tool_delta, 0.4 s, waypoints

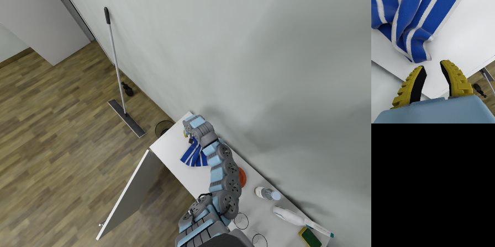R 31 910 269, 0 100 -1, -97 -1 -26, 37. Base. Head -25 69. Camera 1811, 0 93 36, 100 0 0

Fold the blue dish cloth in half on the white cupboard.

R510483513501499501499 B500500500
